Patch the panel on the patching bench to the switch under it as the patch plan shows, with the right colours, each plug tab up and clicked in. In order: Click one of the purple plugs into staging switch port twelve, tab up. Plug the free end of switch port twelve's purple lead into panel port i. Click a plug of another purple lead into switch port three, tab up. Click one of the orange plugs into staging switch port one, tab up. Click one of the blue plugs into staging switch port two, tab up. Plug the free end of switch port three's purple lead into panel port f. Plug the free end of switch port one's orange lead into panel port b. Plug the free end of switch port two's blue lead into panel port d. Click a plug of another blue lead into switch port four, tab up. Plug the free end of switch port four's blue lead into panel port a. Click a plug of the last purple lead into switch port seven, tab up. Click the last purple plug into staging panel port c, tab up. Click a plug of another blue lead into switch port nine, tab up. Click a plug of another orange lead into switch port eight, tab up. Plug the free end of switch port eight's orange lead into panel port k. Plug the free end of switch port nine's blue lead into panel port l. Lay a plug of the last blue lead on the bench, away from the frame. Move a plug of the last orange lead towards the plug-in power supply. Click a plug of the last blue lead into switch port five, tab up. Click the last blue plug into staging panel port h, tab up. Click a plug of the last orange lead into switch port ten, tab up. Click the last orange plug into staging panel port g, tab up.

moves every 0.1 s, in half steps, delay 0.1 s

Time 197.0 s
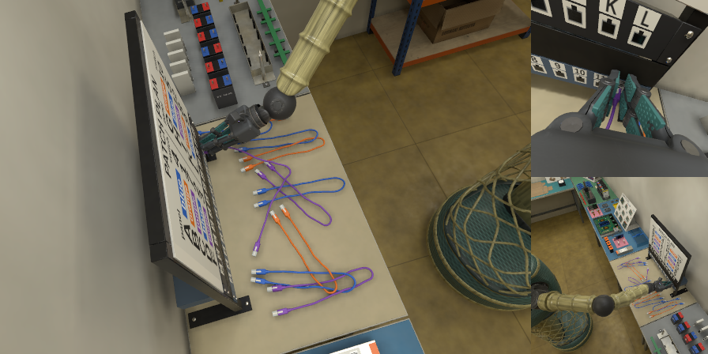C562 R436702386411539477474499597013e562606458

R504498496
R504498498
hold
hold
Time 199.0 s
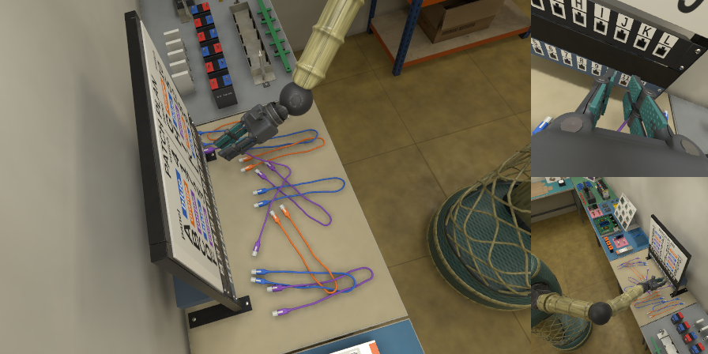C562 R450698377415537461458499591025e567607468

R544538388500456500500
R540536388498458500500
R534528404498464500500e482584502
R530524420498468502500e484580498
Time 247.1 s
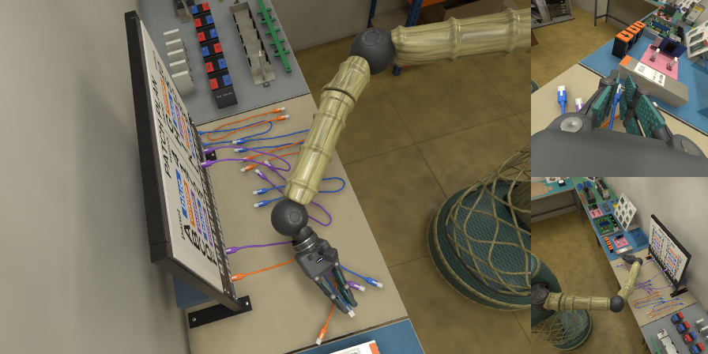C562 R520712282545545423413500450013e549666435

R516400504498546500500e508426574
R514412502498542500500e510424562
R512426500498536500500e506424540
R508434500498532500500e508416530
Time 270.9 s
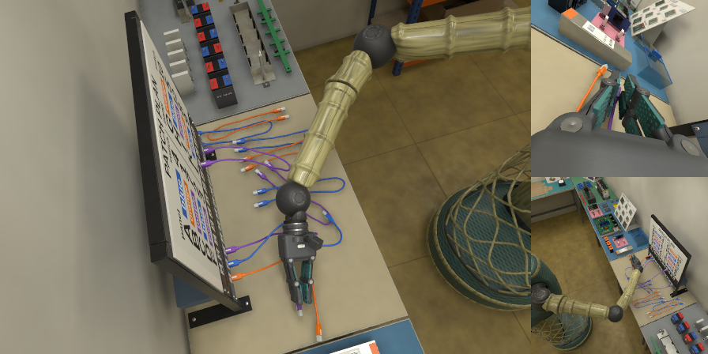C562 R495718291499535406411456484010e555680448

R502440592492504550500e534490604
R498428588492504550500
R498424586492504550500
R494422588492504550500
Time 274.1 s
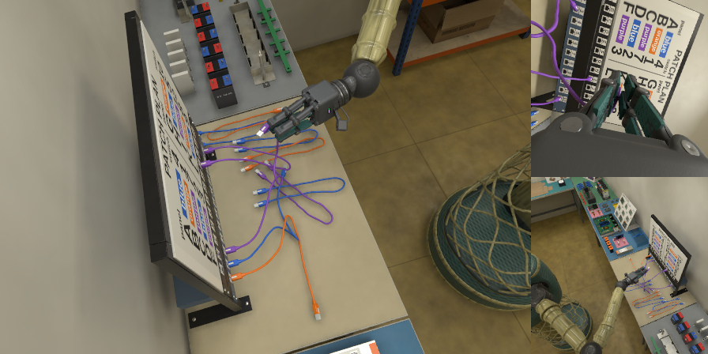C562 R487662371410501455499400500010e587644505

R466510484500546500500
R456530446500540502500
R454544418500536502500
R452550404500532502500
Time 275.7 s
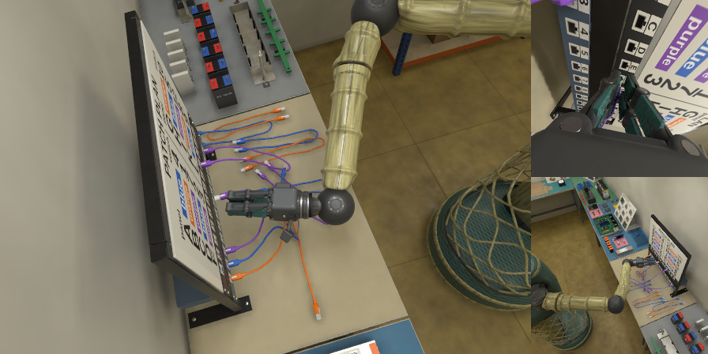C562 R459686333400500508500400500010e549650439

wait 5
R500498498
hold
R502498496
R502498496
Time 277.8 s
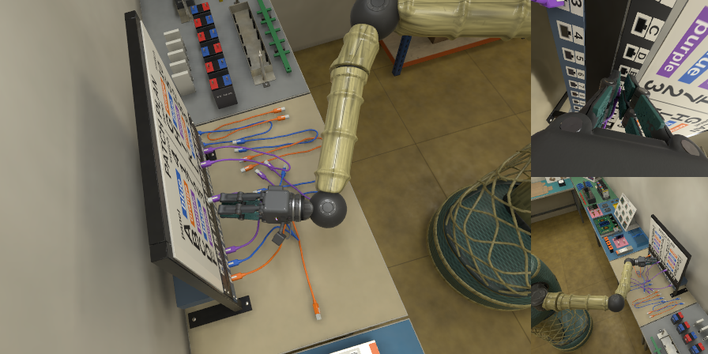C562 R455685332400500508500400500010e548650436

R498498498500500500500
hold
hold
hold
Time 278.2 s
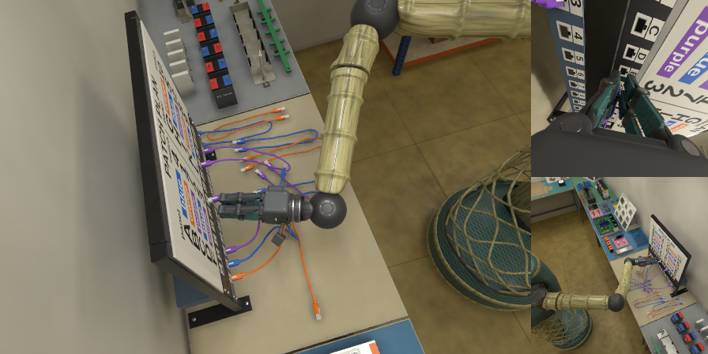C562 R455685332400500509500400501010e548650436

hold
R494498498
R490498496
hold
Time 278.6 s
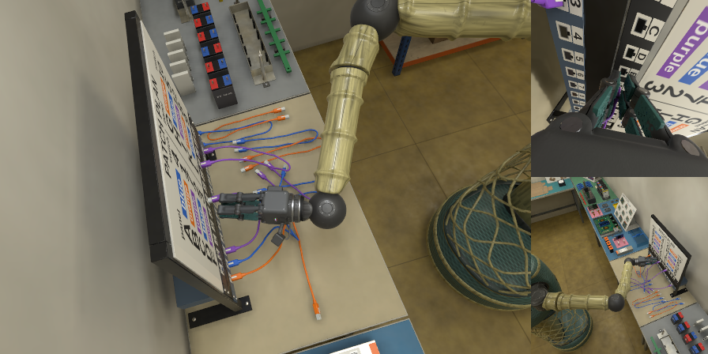C562 R454685331400500509500400501010e548650435

hold
hold
hold
hold
R486498498498498500500
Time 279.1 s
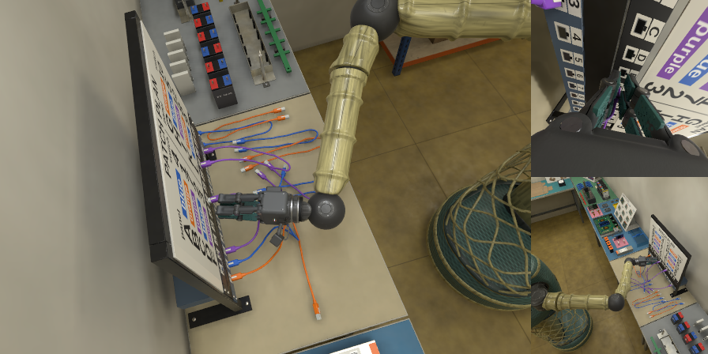C562 R454685331400500509500400501010e548650435

R478498496496498500500
R478500496502498502500
R478504496510498504500
R482504498
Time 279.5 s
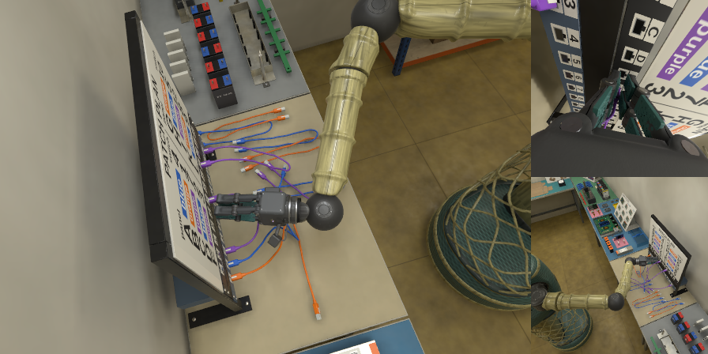C562 R453685331400500509500400501010e548650434

R484500498500496500500
R482498498494496498500
R482498498492496496500
R478500496496496498500
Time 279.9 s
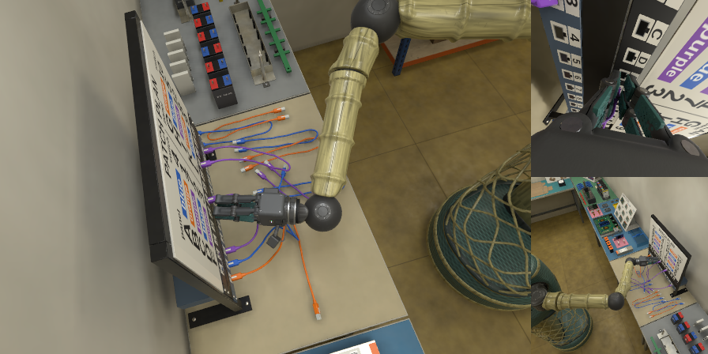C562 R452685331401500510500400500010e548650433

R476500496502496502500
hold
hold
hold
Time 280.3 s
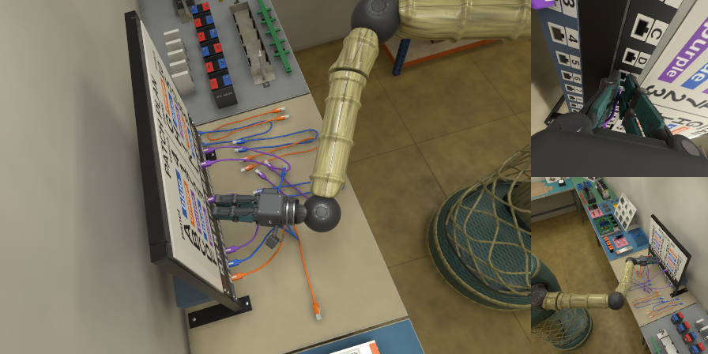C562 R451685331401499510501400500010e548650432

R492500498
R502500500
R504500500
hold
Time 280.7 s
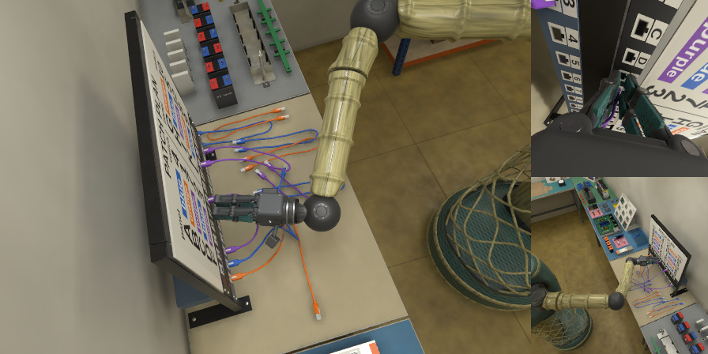C562 R452685331400499509501400500010e548649434

R504500502
hold
hold
R502500500500502498515
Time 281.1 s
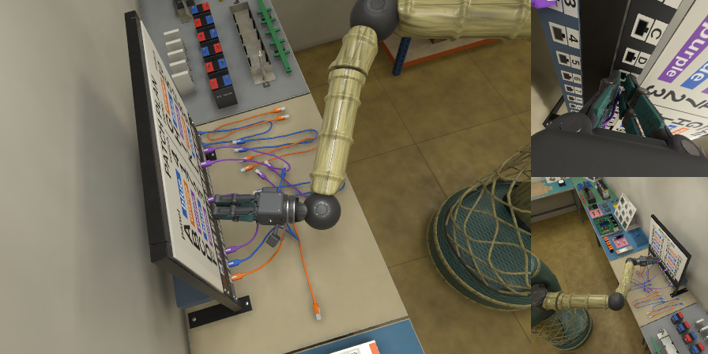C562 R452685331400499508501400500010e548649434

hold
hold
hold
R502498500
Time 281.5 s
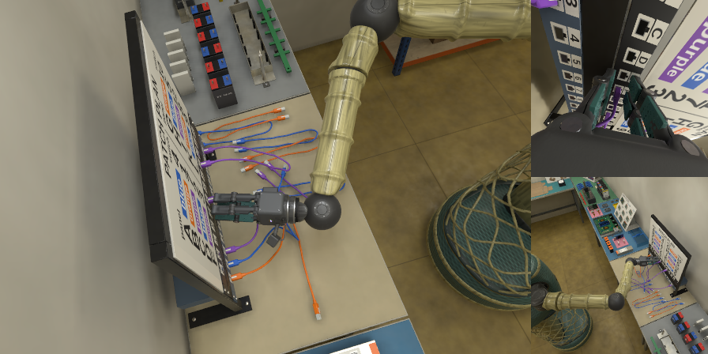C562 R452686331400500509500400500025e548649434

R502498498
hold
hold
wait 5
R510500496
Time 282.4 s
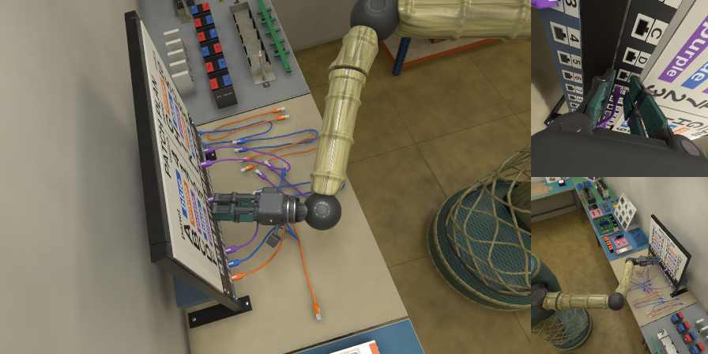C562 R452685331400500509500400500025e548649434

R520500494
R534498490
R544496488e502506506
R552494490
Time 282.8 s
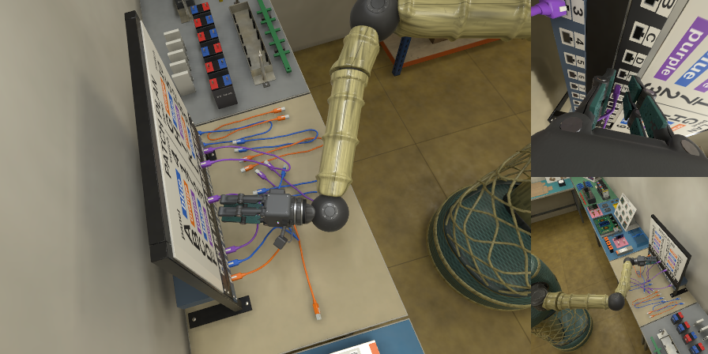C562 R458685329400500509500400500025e548650434

R554490496
R548474502
R540462504498500500500
R532474494494494500500
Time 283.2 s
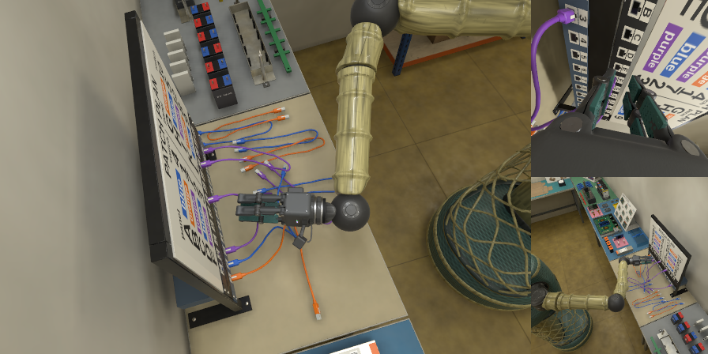C562 R469681329400500508500400501025e549647437

R528500482486488496500
R534520468474478490500
R544528460464466484500
R552532458458458480500
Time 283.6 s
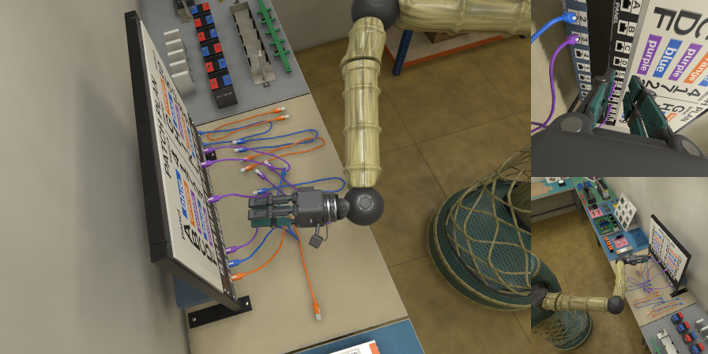C562 R476684323401507492492402517025e550650443

R552532458458454476500e520536568
R548536456460450472500e522532570
R544536458462450468500e522524564
R544536458464450464500
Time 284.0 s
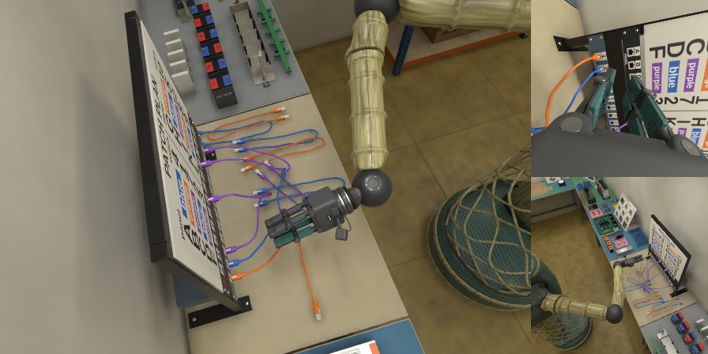C562 R486691314412518456463415538025e554656455

R542534458468450460500
R538538458472450458500
R534540458476450456500
R534540454480450452500
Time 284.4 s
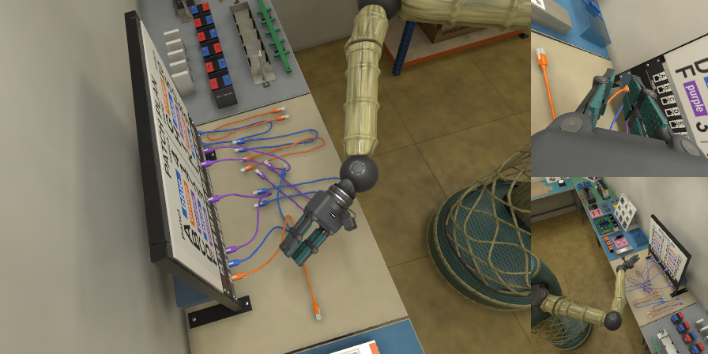C562 R494698306436526428432436536025e557658462

R532540452484450452500
R530540450488452452500
R526538450492454454500
R522538450496454454500
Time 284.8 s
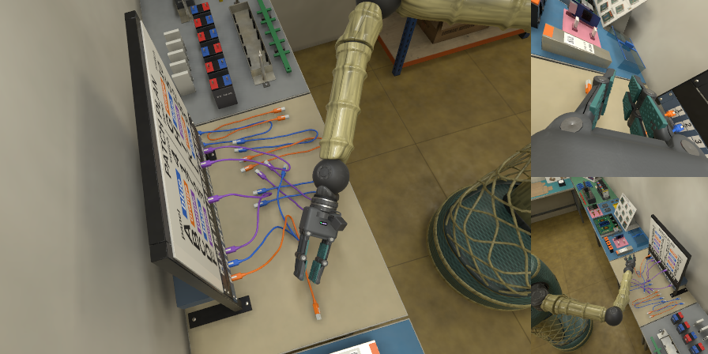C562 R500706295476532408406468513025e554651457

R522540452502456454500e472428376
R516532462504466464500e480462396
R510522476504478478500
R506510486502488490500
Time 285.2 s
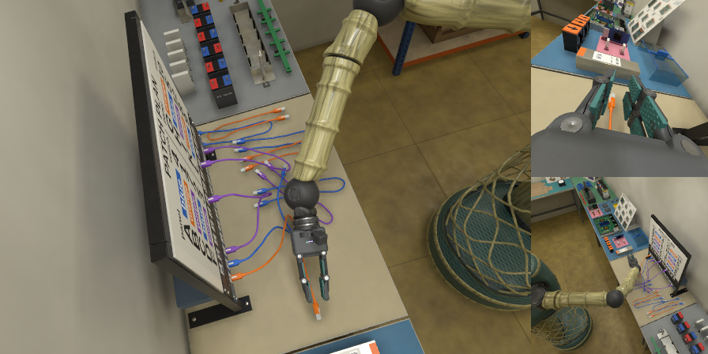C562 R504714286512533406401496486025e549638435

R504504492502494496500
R504502494
hold
hold
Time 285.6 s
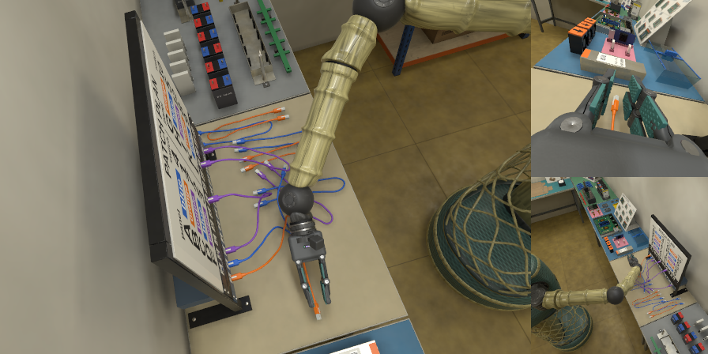C562 R505715285517534407402500482025e548637429

hold
hold
R498506498502500494500
R494514498504500488500
R488526496506498482500
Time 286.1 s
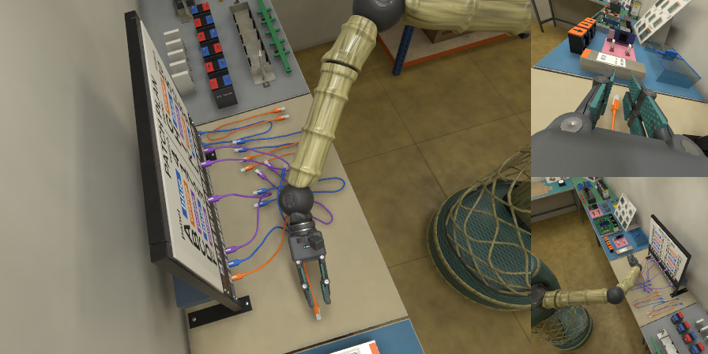C562 R504715285517534408402501482025e548637428

R488534492506498478500
R490536492506498482500
R494532494504498488500
R498520498502500494500
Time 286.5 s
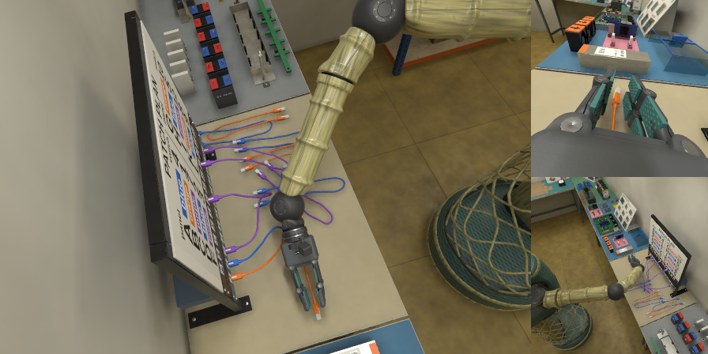C562 R502723284524535409403517481025e546640419

R502514498
hold
R502502498
hold
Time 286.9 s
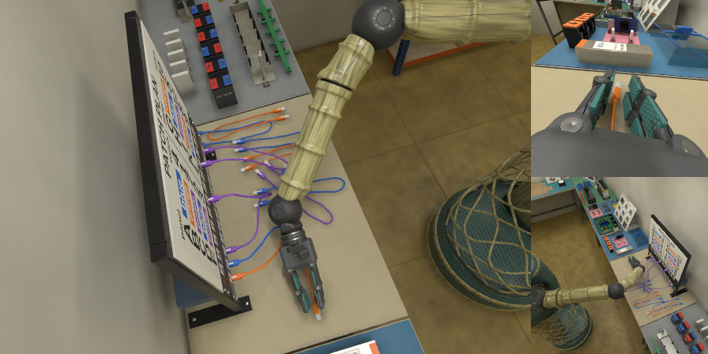C562 R502725283524535410404519481025e546641418

hold
hold
R500498500500500500475
hold
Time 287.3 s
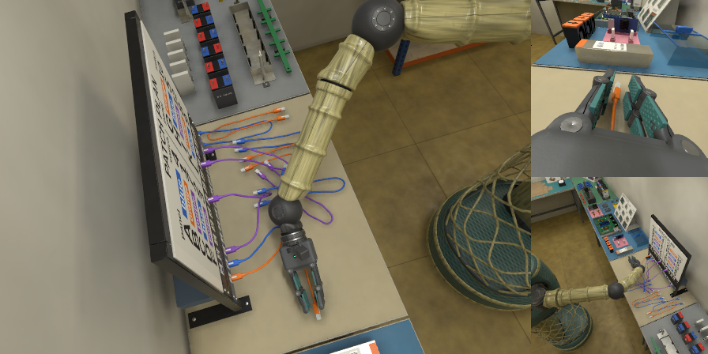C562 R502726283524535410404518481025e546641418

hold
hold
hold
hold
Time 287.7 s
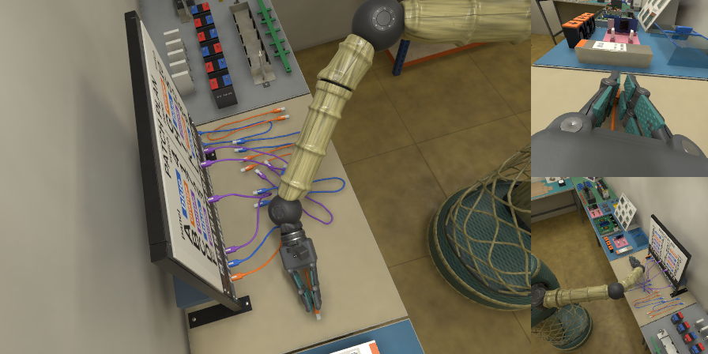C562 R501725283524535410404519481010e546641418

R502490500
R500480500
R498464500500502496500
R498454500502508488500
R492448502504516474500
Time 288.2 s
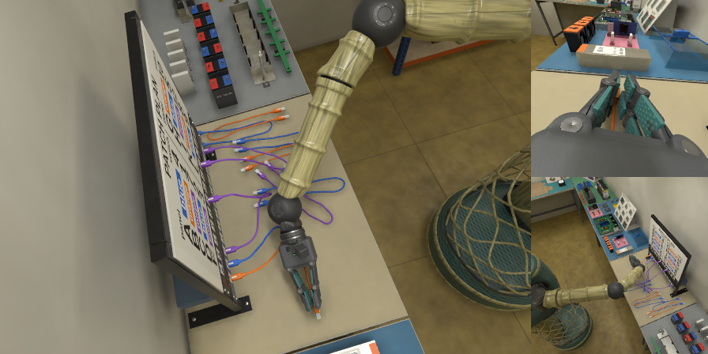C562 R501720283524534409404521483010e547636420

R488448506504524462500
R486452508504528454500
R486456512502530450500
R488456516498532448500
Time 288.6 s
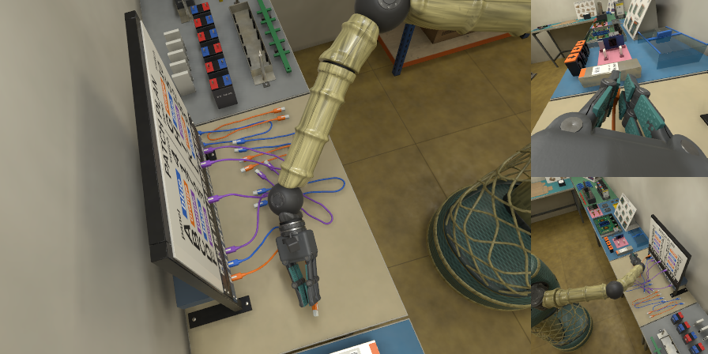C562 R499710285517531406413548500010e548629424

R490460524494532448500
R494462530492532450500
R496464534490532450500e510512572
R500464536486532450500
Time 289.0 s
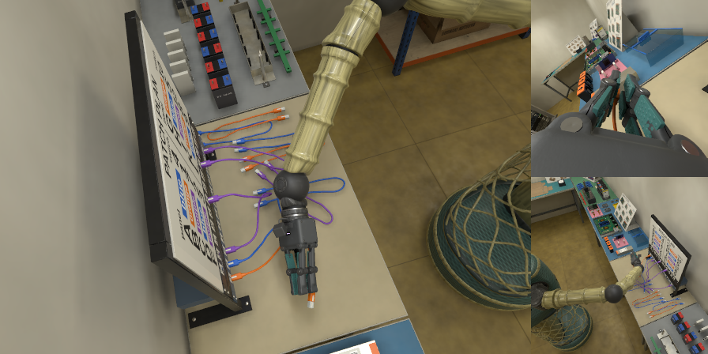C562 R497702290506523403435575514010e549628432

R500466536482532452500
R502466536480530454500
R502468534478530454500
R500470532478530462500
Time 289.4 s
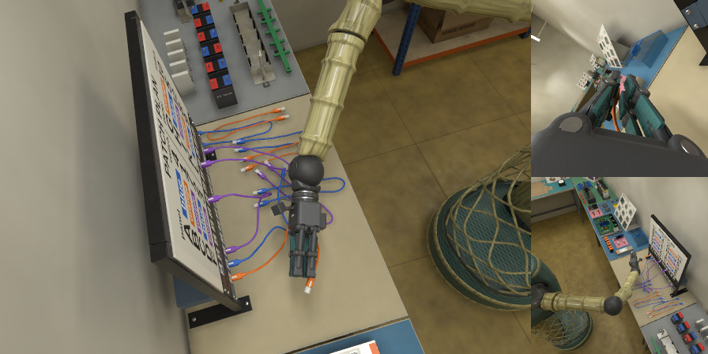C562 R497694298487511401475596514010e554638454

R498474532478530468500
R490478530482528478500
R482484526488524488500
R480488520494522494500e508508518
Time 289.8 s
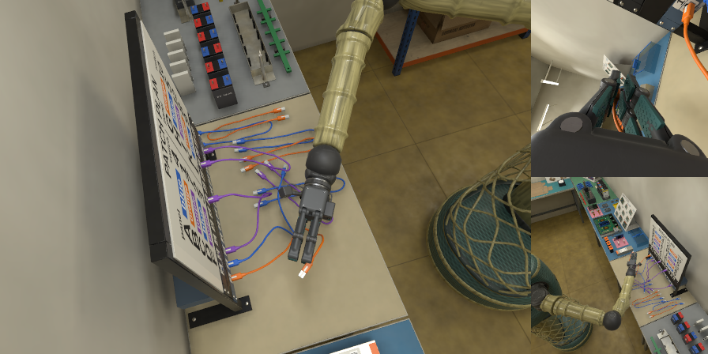C562 R496689304469502405496600504010e558652465

R478488520496524496500e500470502
R470486522498528498500
R458486528498536500500
R452490526500542500500
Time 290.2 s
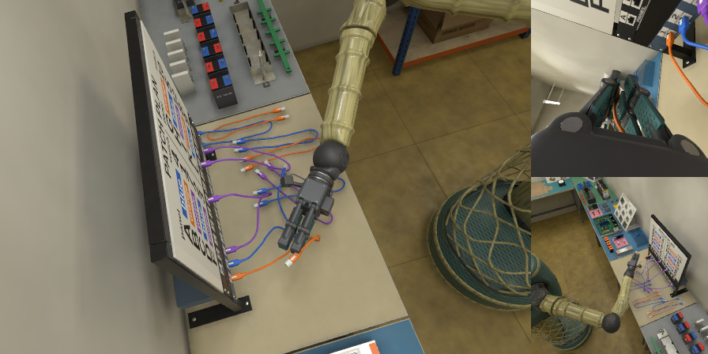C562 R490686309453500412500600500010e559649467

R448490520500546500500
R448490510502548498500
R446494502502542498500
R446498496502532500500
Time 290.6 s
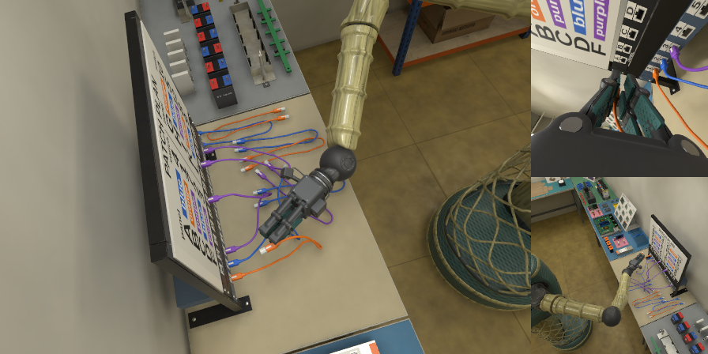C562 R478684314425500434500600500010e555637456

R444504494500518500500
R448506494
R462504496
R478502496
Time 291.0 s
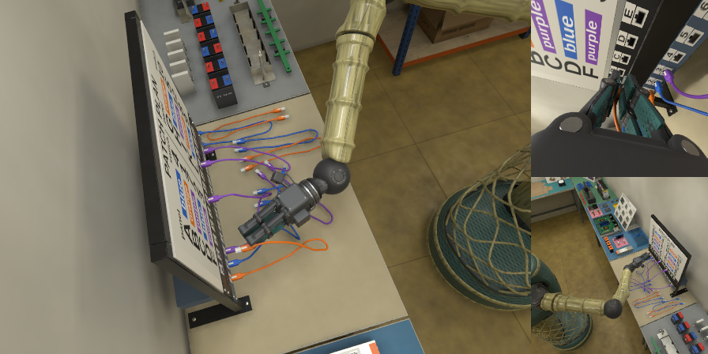C562 R467685314418500442500600500010e552637450

R490500496
hold
hold
R500498500
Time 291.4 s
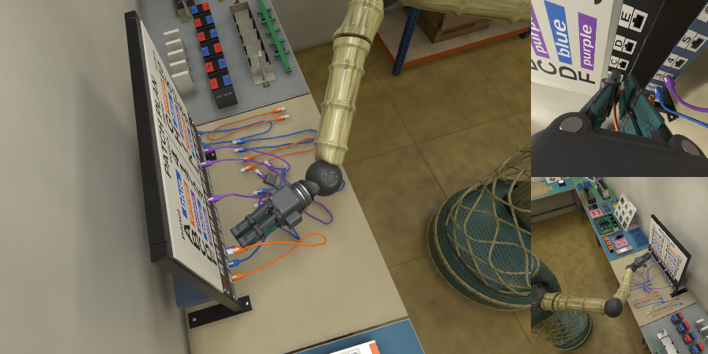C562 R465685313418500442500600500010e552637449

hold
R500500500
R500500500
R500500502
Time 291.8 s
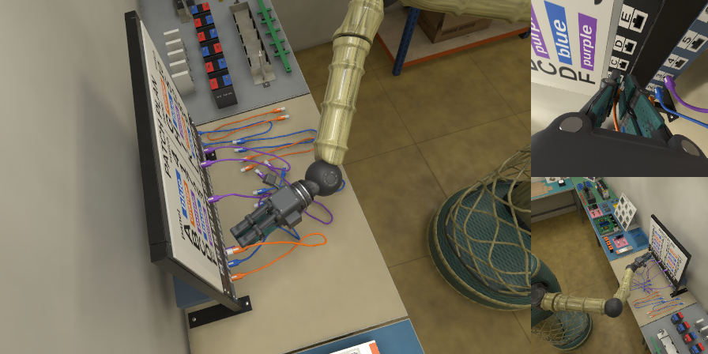C562 R465685313418500442500600500010e552637449

hold
R502498498
hold
hold
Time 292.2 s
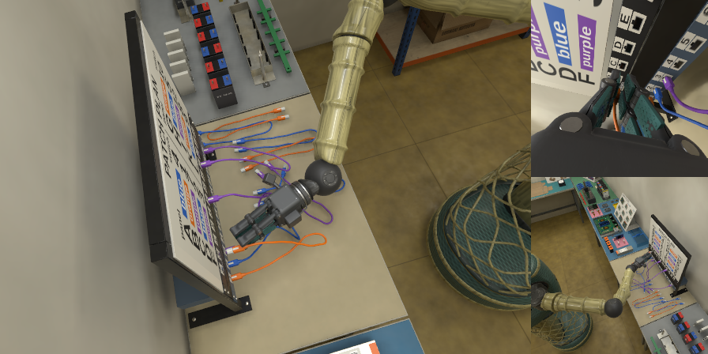C562 R465685314418500442500600500010e552637449

hold
R496498496
R492496494500500502500
R490498494
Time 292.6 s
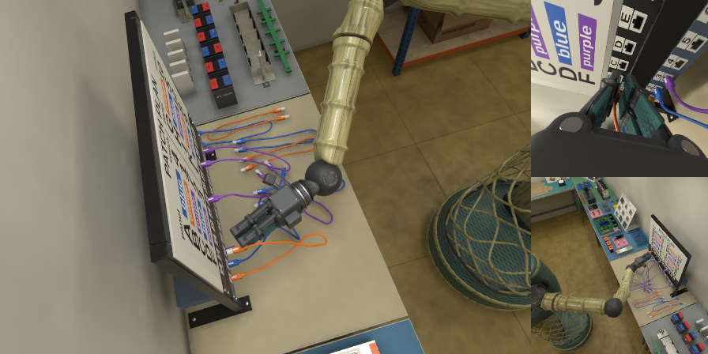C562 R464685313418500442500600500010e552637448

R490498496
R488498496
R488498496
R490498496
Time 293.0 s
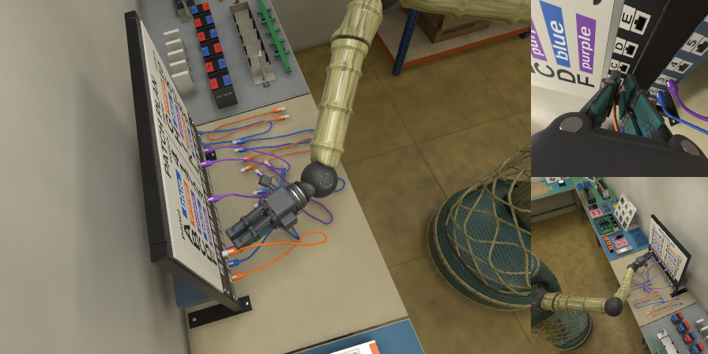C562 R462685312418500442500600500010e552637447

R494498496
hold
R498498498
hold
hold
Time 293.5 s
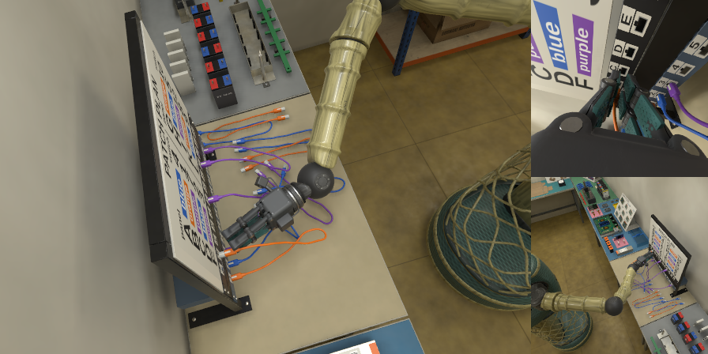C562 R460685312419500442500600500010e551638446

R494498498
R490498496
hold
hold
hold
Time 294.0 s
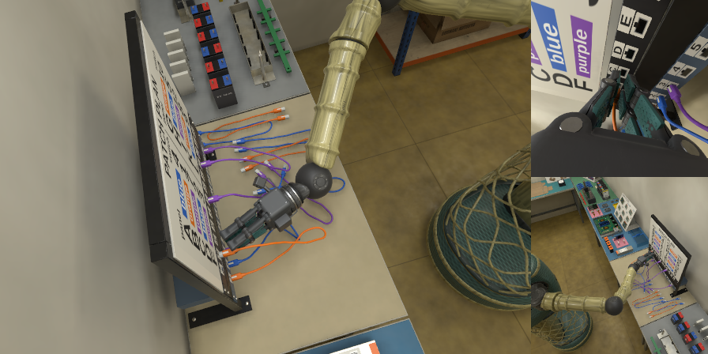C562 R459685312419500442500600500010e551638446

R498498498
R492498496
R482498490
R478498488
R476498488
